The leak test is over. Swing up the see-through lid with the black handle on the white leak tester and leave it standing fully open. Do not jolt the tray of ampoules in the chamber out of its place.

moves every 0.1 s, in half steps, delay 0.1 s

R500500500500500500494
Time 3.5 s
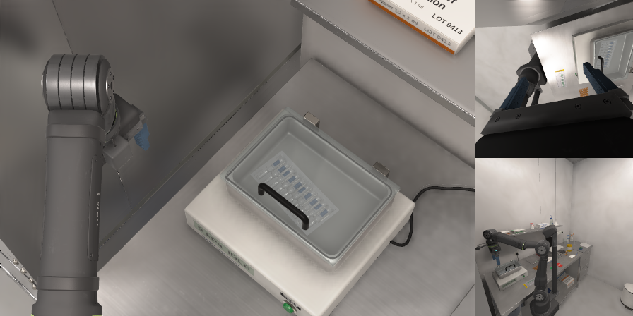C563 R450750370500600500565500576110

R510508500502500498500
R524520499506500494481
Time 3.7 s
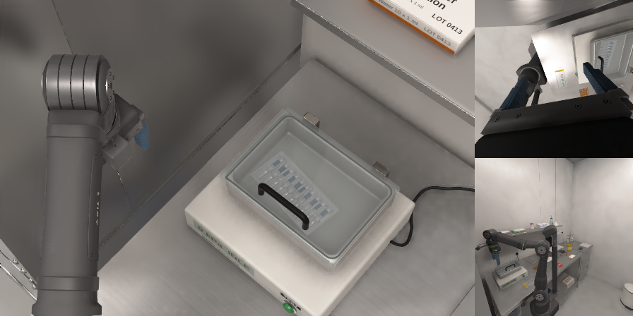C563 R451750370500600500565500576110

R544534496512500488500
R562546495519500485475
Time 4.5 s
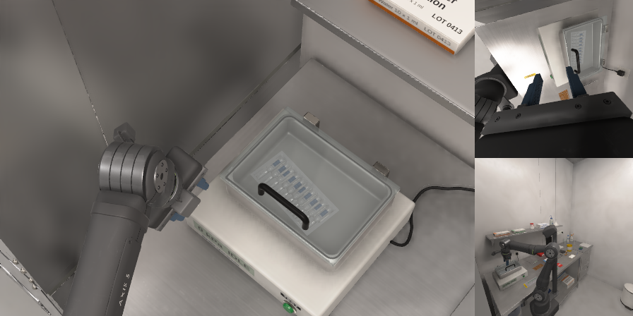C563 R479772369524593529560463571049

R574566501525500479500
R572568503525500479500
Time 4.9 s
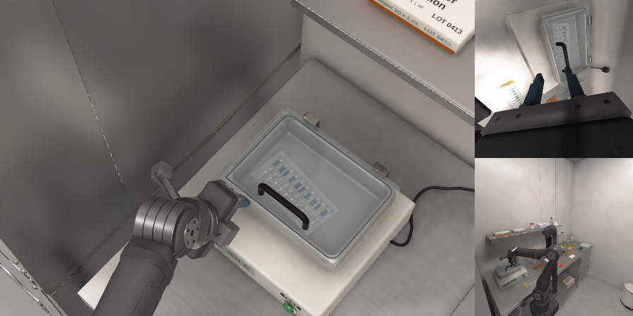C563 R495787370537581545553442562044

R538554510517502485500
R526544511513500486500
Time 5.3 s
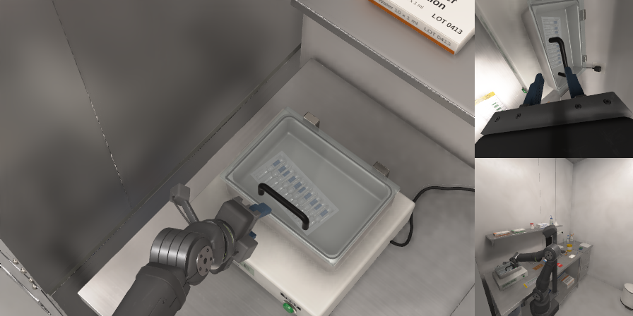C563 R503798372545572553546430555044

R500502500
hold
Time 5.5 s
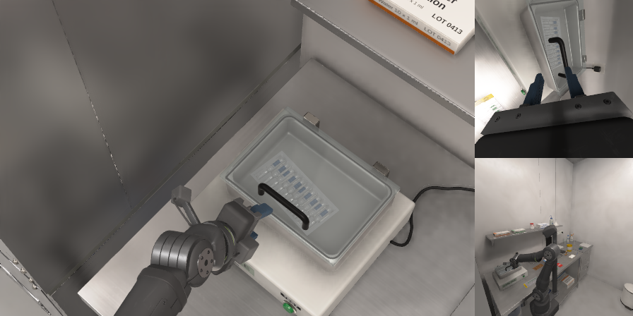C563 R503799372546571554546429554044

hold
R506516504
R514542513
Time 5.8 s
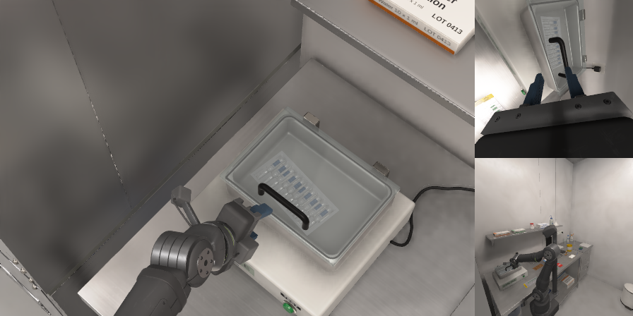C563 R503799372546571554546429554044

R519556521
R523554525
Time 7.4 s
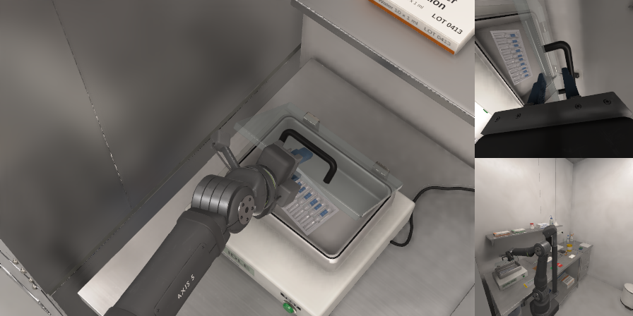C563 R521782393551562560540422547034

R556440562510500490500
R559450566510500490500
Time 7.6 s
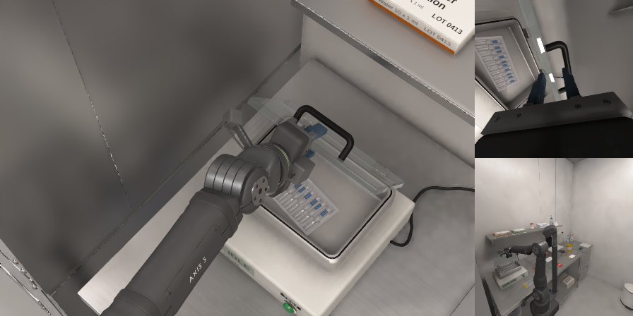C563 R525776398552559562538419545035

R559460568508500492500
R557470566508500492500
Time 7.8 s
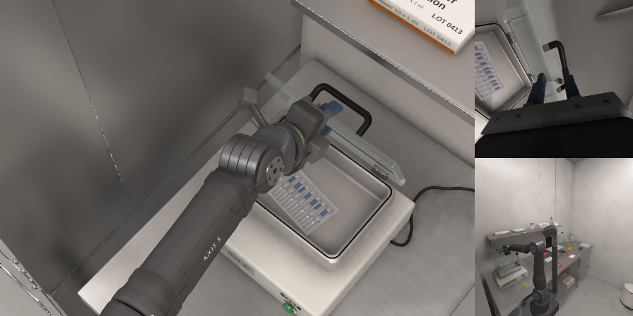C563 R532770405554555564536417542034

R550480558508500492500
R544488550506500494500
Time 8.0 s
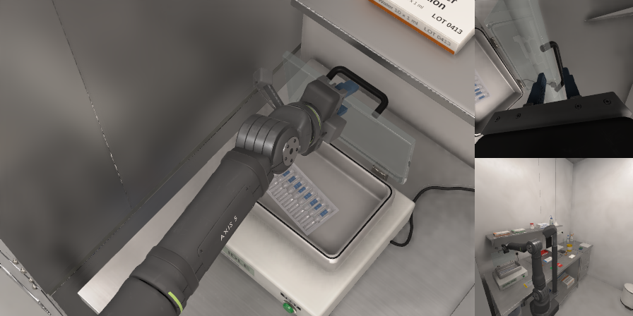C563 R539766415555551565533414539034

R534494539506500496500
R527498531504500496500
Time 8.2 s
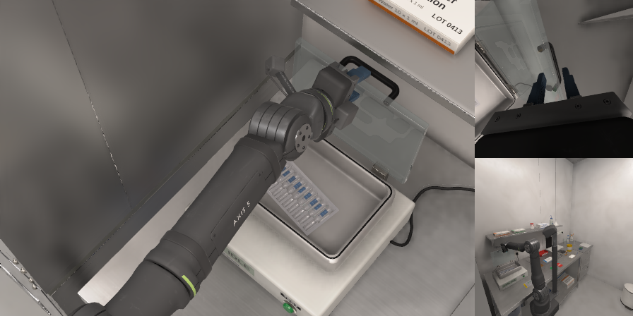C563 R543766419556550566532413538034

R519498523502500496500
R511500514502500498500
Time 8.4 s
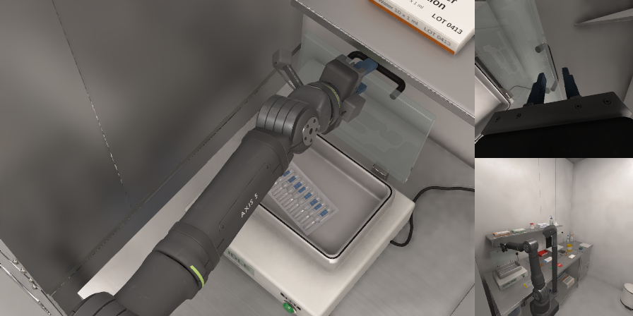C563 R546765422557548567531412537034

R506500506
hold
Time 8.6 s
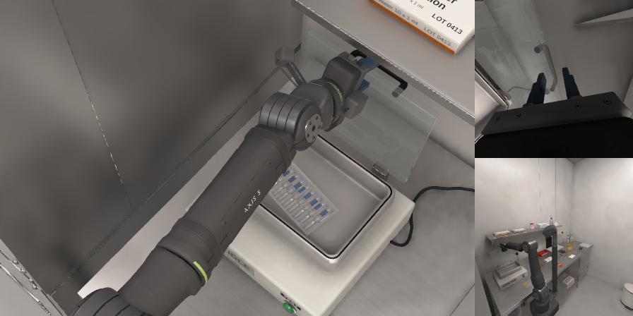C563 R547765424557547567531412536035

hold
R489500486500500500522
R471496467502500498540
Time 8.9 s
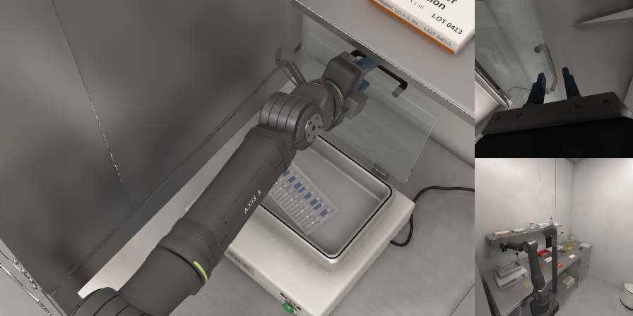C563 R547765424557548567531412536034

R454492448502500498540
R448494442500500500540
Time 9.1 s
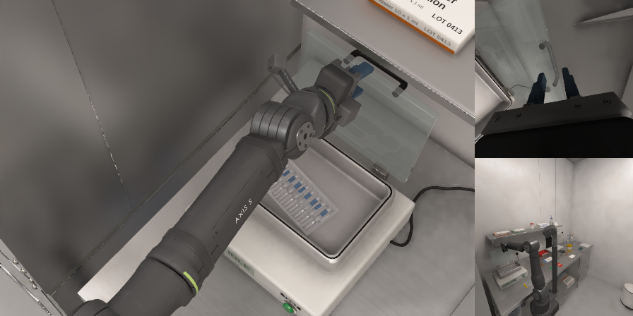C563 R543765419557547567530412535038

R445492436500500500540
R448496440500500500540
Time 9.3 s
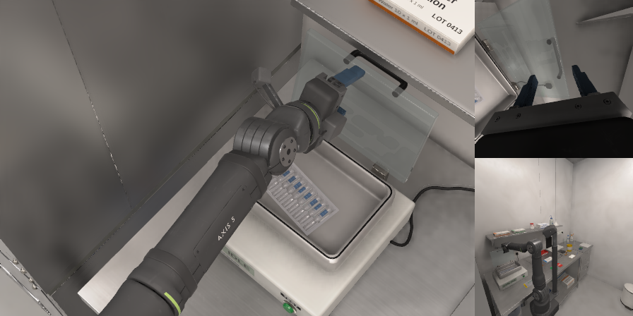C563 R539764414557547567530411535070

R456496448
R468496461
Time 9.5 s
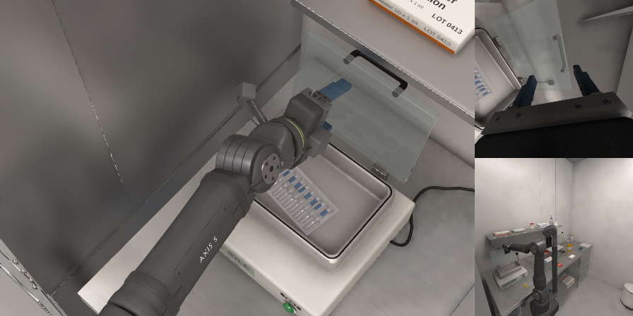C563 R532763405558546568530411535075

R481498479
hold
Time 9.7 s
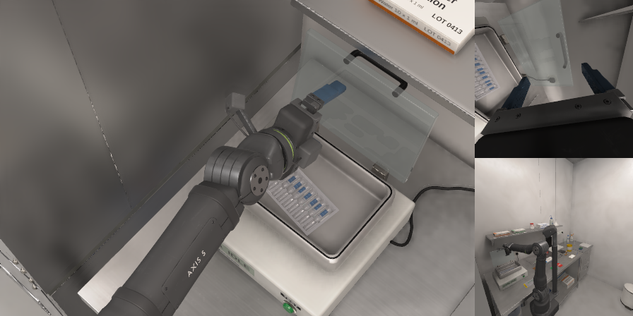C563 R529763402558546568530411535110

hold
hold
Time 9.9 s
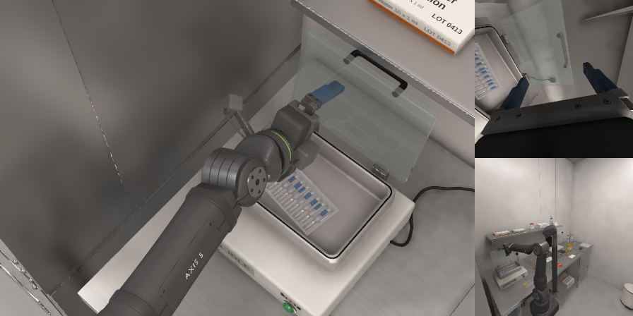C563 R528763402557546567530411535110

hold
hold
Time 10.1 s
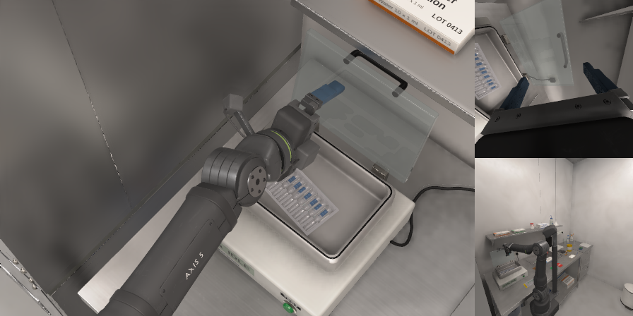C563 R528763402557546567530411535110

hold
hold
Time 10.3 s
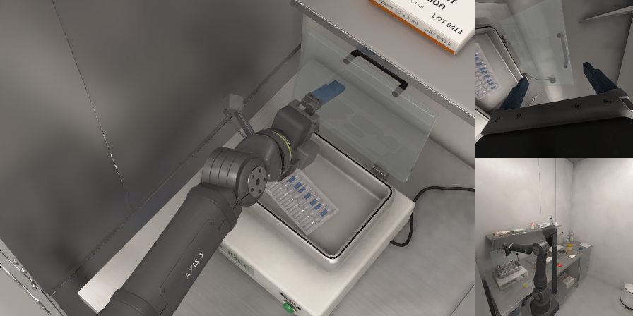C563 R528763402557547567530411535110

hold
hold
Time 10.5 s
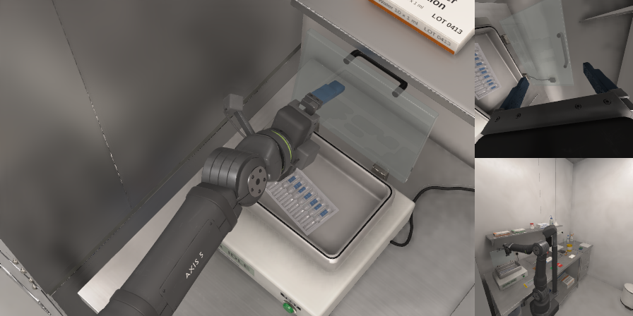C563 R528763402557547567530411535110

done
